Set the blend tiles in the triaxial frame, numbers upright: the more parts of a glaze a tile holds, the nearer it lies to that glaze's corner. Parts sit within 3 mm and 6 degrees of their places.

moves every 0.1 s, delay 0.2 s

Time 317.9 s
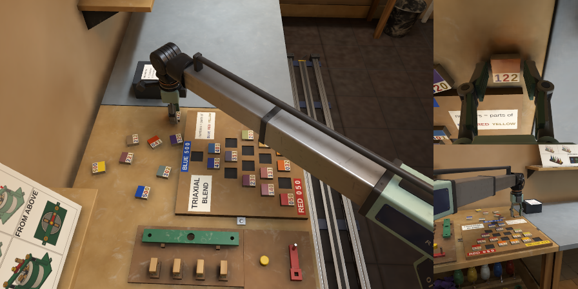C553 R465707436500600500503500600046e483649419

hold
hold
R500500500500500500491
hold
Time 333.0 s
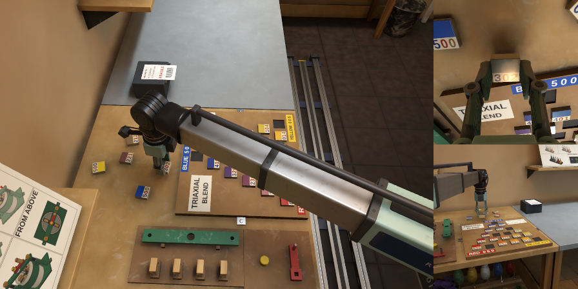C553 R462699381500600500521500598035e483641368

R550497527500494500500
R553498528500494500500
R554500528500494500500
R554502528500495500500
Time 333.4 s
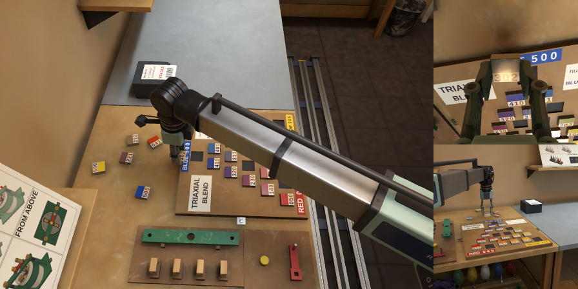C553 R475695388500600500517500599035e495638374

R554504528500495500500
R554506528501495500500
R552508528501494499500
R546508524501495499500
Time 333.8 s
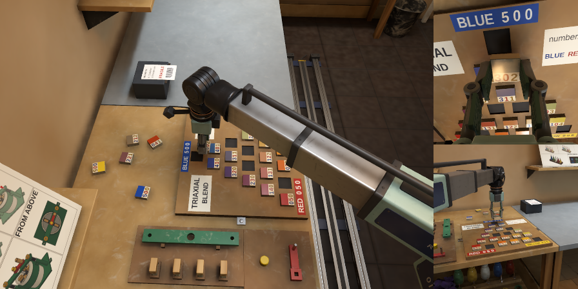C553 R492695397499600500510500599035e512638381

R537507519500496499500
R523504512
hold
hold
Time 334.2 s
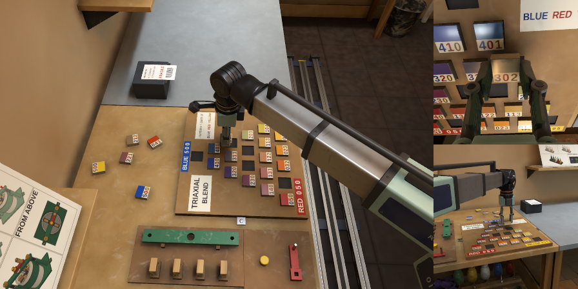C553 R508698405500600500505500600035e526640388

hold
R500508500
R500516500
R500519500
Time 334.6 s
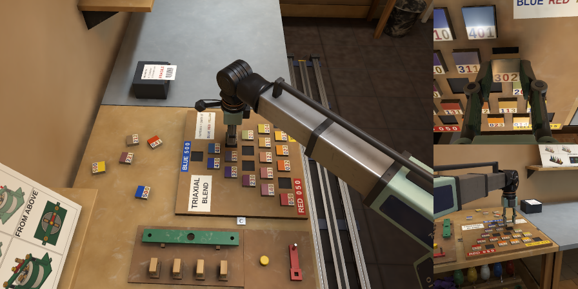C553 R511698407500600500504500600035e528641389

R500515500
hold
R500504500500500501510
R500502500500500500507
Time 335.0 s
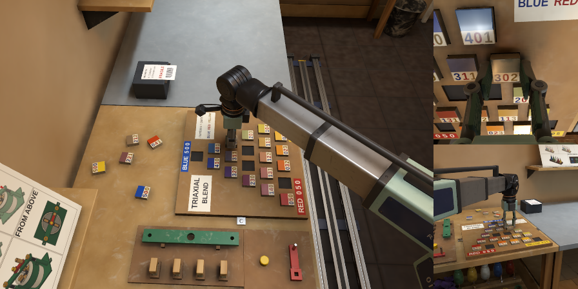C553 R511703407500600500504500600035e528645389

hold
R500501500500500500500
R500500500
hold
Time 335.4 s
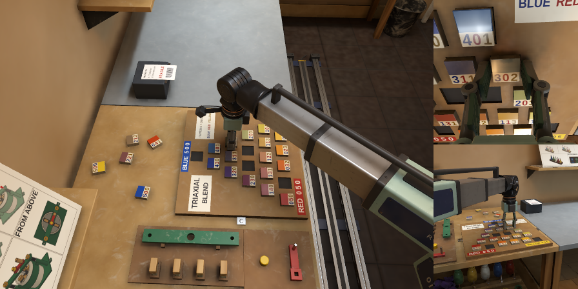C553 R511704407500600500504500600042e528646389

hold
R500492500
R500484500
R496478500
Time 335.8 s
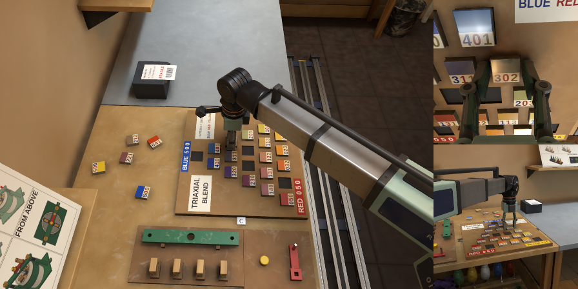C553 R511704407500600500504500600042e529646389

R488478500500499500504
R471483501500497500500
R455489502500495500500
R441494503500494500500
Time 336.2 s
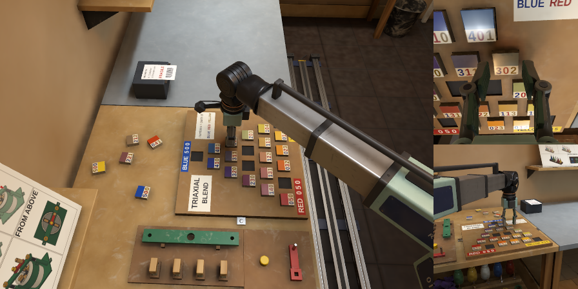C553 R510698407500600500504500600043e528641389

R433497503500493500500
R429498503500493500500
R428499503500493500500
R428500503500493500500
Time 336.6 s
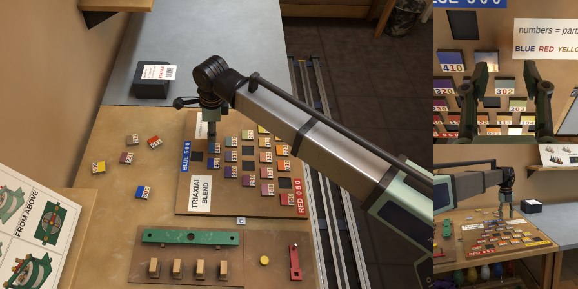C553 R493695408500600500497500600046e512639391

R429502503500493500500
R428504503500492501500
R428506503500492501500
R428507503500492501500
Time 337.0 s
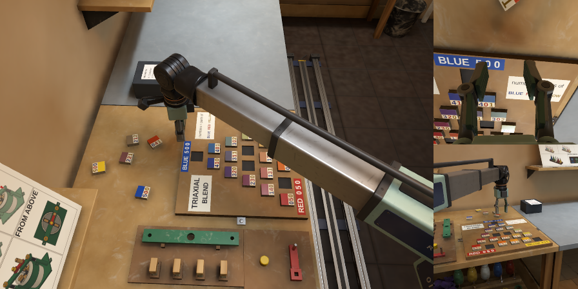C553 R469695409500600500489500599046e489638393

R430508502500493500500
R439508502500494500500
R452507502500495500500
R470504501
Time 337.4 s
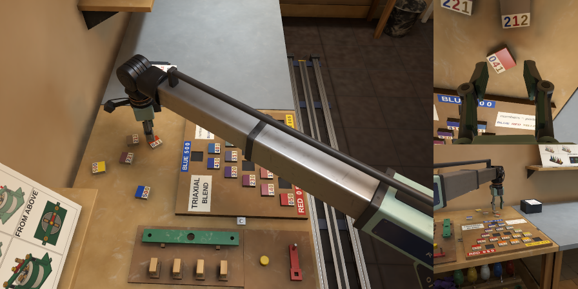C553 R446697410500600500480500598046e466640396

hold
hold
hold
R500500500
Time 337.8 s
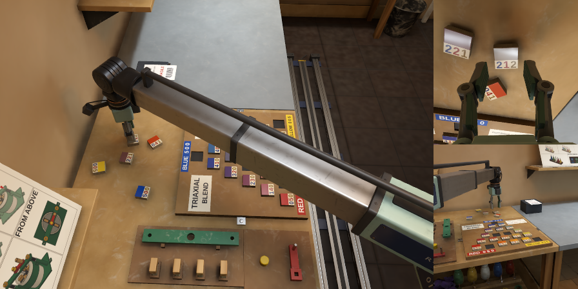C553 R433699411500600500476500597046e454642397

hold
R500506500
R500516500
R500522500
R500521500
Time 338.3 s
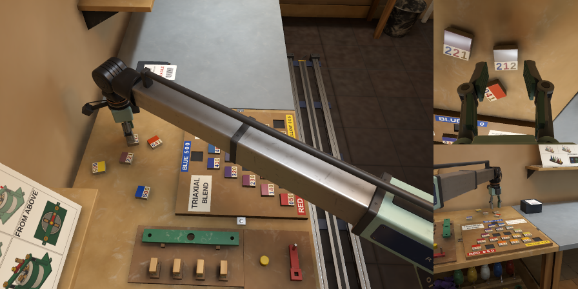C553 R433700411500600500476500597046e454642397

R500514500
R500508500
hold
hold
